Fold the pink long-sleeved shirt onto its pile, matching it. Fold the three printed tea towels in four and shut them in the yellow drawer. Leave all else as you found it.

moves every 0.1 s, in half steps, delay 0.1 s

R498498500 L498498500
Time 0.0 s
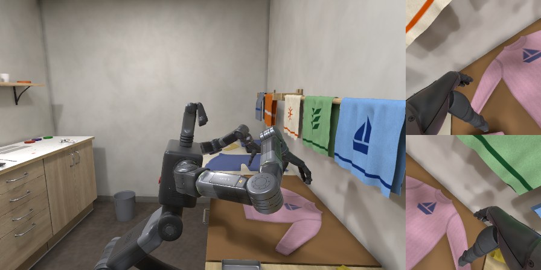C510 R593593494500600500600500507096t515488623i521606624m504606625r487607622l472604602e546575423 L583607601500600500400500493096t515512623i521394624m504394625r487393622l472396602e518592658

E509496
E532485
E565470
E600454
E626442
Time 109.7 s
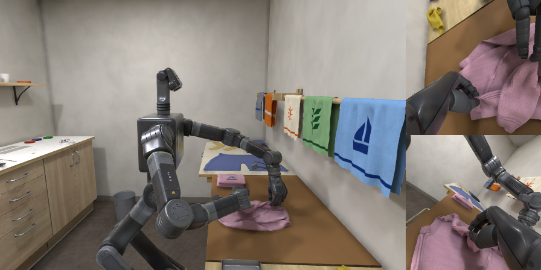C510 R539630520508584554513446583000t514544622i521557625m504557624r487553622l472555609e476596424 L583635530492594533477466591001t515462625i521446626m504446625r488452622l473450609e540565599

R479510487 L500510506
R481512487 L500510506498500498500
R483514489500498500500 L500508506498500498500
R485516491 L500508506
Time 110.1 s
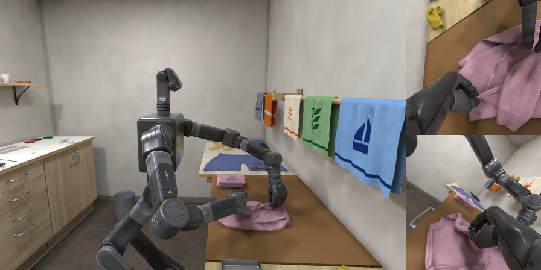C510 R535632517508584554513445583000t514544622i521557625m504557624r487553622l472555609e473594422 L583637530492594532477467591001t515462625i521446626m504446625r488452622l473450609e540566599

R488518493 L502508504496500500500
R490520493 L502510504
R492518494 L502508504
R494516496 L500506504
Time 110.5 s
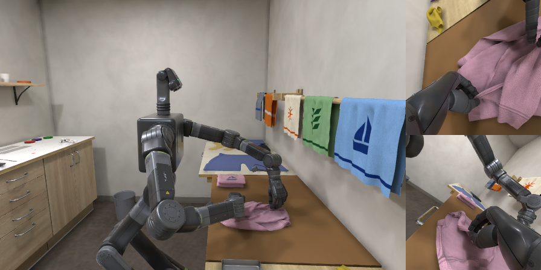C510 R533636515508584554512445583000t514544622i521557625m504557624r487553622l472555609e470595422 L584639531492595531477468592001t515462625i521446626m504446625r488452622l473450609e539568599

R496508500
hold
hold
hold
hold
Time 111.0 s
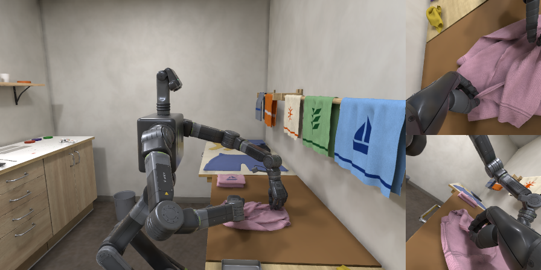C510 R532638514508584554512445583000t514544622i521557625m504557624r487553622l472555609e469595422 L584640531492595531477468592001t515462625i521446626m504446625r488452622l473450609e539568599

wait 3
Rt502506498i500493498 Ll500499500
Rt502501500i500496499m500499500r500502500l500502500 Lt499500500i500499500m500499500r499496500l499495500
Rt501494502i500499500m500501501r500504500l500505500 Lt500502500i500497500m500497500r500492500l499494500
Rt501492502i500501500r500505500 Lr500490500l500492500
Rt501492502 Li500497500r500493500l500493500
Rt500496501 Lt500501500
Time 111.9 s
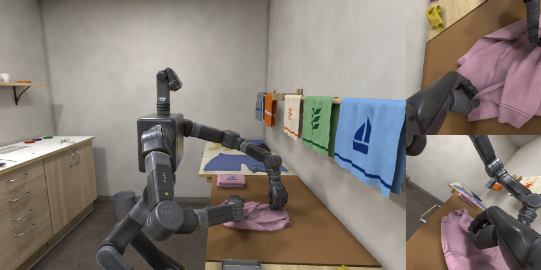C510 R532638514508584554512445583004t515538624i521557625m504557625r487558622l472559609e469595422 L584640531492595531477468592005t515464625i521444626m504443625r488444622l472443609e539568599

Rt500497500i500503500m500502500r500502500l501503500 Lt500503500i500497500m500497500r500497500l500496500
Ri500502500 L498496500
Rm500502500 Lt500502500
hold
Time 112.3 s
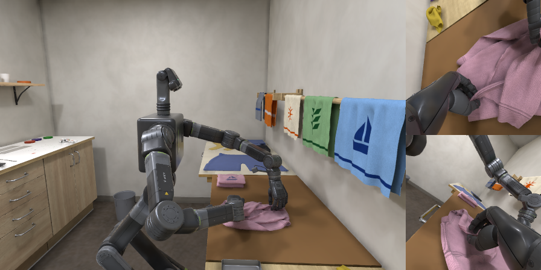C510 R532638514508584554512445583010t515534624i521559625m504559625r487560622l473562609e469595422 L584640531492595531476468592010t515466625i521441625m504441625r488440622l472438609e539568599

Rt500497500i500503500m500503500r500503500l500503500 Lt500502500i500497500m500497500r500497500l500497500
R498496502
R498496500t500495500i500504500m500504500r500505500l500504500 Lt500504500i500496500m500496500r500496500l500496500
R498494500t500497500i500503500m500503500 L498496502l500497500
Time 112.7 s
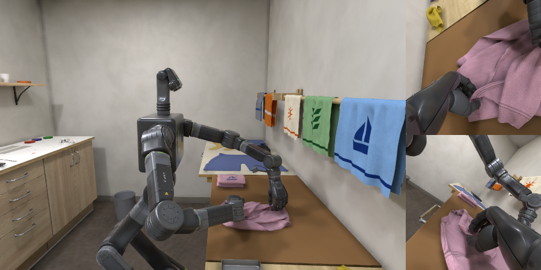C510 R532638514508584554512445583015t515532624i521562625m504562625r487562622l473565609e469595422 L584640531492595531476468592015t515468625i521438625m504438625r488437622l472435609e539568599

R498492498498502500500t500496500i500503500m500504500r500503500l500503500 L498494502498498498500t500504500i500497500m500497500r500497500l500497500
R498488500496504500500t500498500 L498490504494498498500
R498484498492504500500t500497500i500503500m500503500r500503500l500503500 L498484504492498498500t500503500i500497500m500497500r500497500l500497500
R498480496490504501500 L496478504492498498500
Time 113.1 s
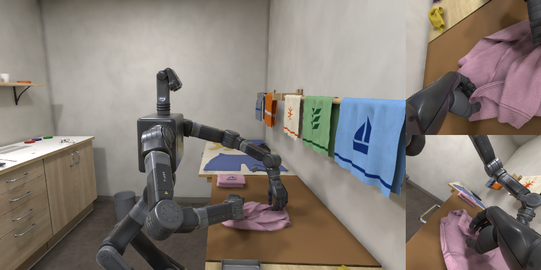C510 R532636514508585553513447584023t515528624i521565625m504566625r487566622l473568609e469594421 L584639531492596529475470592022t515472625i521435625m503435625r488434622l472432609e539568600

R498474494488504501500t500497500i500503500m500503500r500503500l500503500 L498474504492496496500t500503500i500497500m501497500r500497500l500497500
R498470492490504503500 L498470506492496496500e502484526
R498468492490504503500t500497500i500503500m500503500r500503500l500503500 L498470506492498498500t500503500i500497500m500497500r500497500l500497500
R498470492490504503500 L498470508492498498500
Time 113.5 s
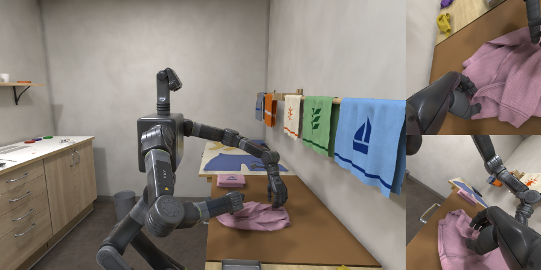C510 R532632512508588546516453587029t515525624i521569625m504569625r487569622l473571609e470589418 L584634531494597523473476593028t515475625i521431625m504431625r488431622l472429609e539566605

R498470492488506501500t500498500i500502500l500502500 L498472508492496498500t500502500i500498500m500498500r500498500l500498500
R498472492488506503500 L499472512492494496500
R499470490488506503500t500499500i500501500m500501500l500501500 L499472516492494496500t500502500i500499500m500499500r500499500l500499500
R499472488486508505500e511466485 L499474520492494496500
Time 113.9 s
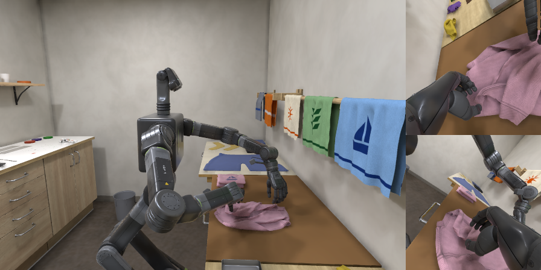C510 R532627510509592539520460589033t515523624i521571625m504571625r487571622l473573609e471584415 L584629533495598518470481594033t515477625i521429626m504429626r488428622l472427609e539564610

R501472488486508505500t500499500i500501500r500501500l500501500 L499476524492494496500i500499500m500499500l500499500
R501472488486508505500 L500476530492494498500
R503472486488508503500 L500474536492494498500
R503472486488508503500 L500474540492494498500
